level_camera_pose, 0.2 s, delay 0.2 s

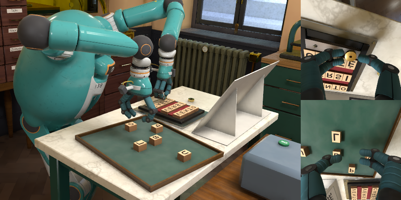R -15 439 1010, 0 100 0, -78 0 63, 38, tips 0 -28 129, 12 26 131, -12 26 131. L 86 489 1373, 0 100 1, 46 0 89, 30, tips 0 24 130, 12 -23 131, -12 -23 131. Base. Camera 523, 2 34 94, 100 -6 0
R496610503500600500422500563038t500500500i500500500m500500500 L521622593500600501546500589030t500500500i500500500m500500500 B500500500

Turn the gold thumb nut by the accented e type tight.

R496610502 L521622593500600501546499589018t500492500i500507500m500507500
